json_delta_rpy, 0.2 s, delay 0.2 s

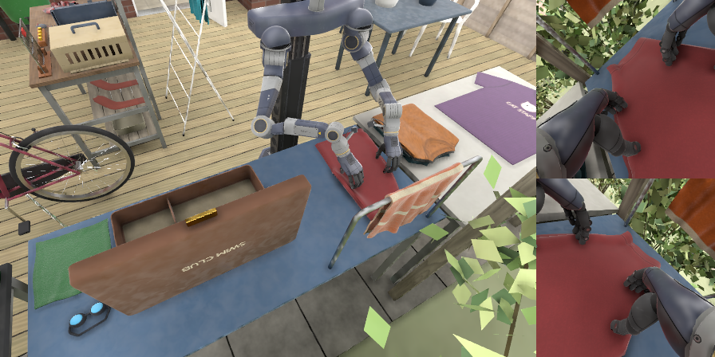R 571 -71 825, 0 9 -100, 97 26 2, 71, tips 15 4 124, 21 90 126, 4 90 125, -12 91 122, -28 92 108. L 568 108 825, 0 -9 -100, -97 23 -2, 72, tips 15 -3 124, 21 -90 125, 4 -90 125, -13 -91 122, -27 -91 109. Base. Camera 1097 -761 1806, -54 29 -79, 44 90 2

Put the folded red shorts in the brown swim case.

{"right": {"position": {"x": -0.3, "y": 1.0, "z": -4.0}}, "left": {"position": {"x": 0.1, "y": -0.2, "z": -3.9}}}
